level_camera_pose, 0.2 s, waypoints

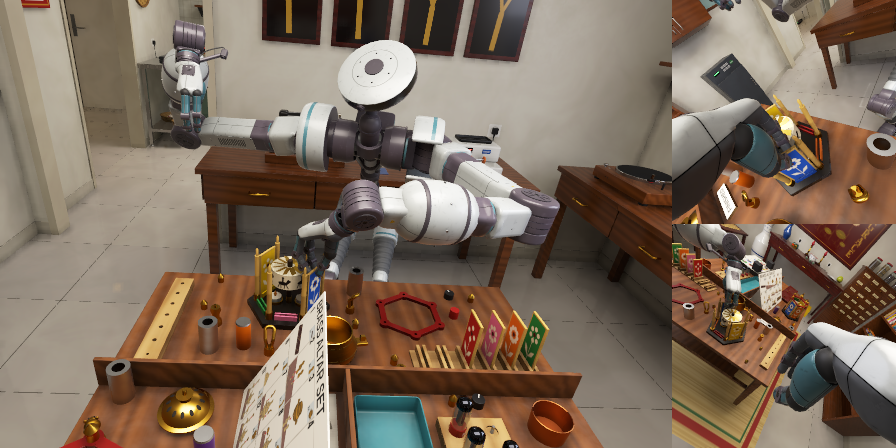R -382 321 1232, 0 100 0, 13 0 -99, 24, tips 21 35 153, 30 80 155, 6 81 154. L -2 576 904, 0 100 3, 84 2 -54, 1, tips 21 -49 153, 31 -71 155, 5 -70 153. Base. Camera 1475, 4 44 90, 100 -8 0
R405580558500600500513500401024t500500500i500500500m500500500 L499644476500600503584502446001t500500500i500500500m500500500 B500500500

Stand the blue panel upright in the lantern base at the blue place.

Rt501499500 L499644476500600503584502446000t499502499i500497500m500497500
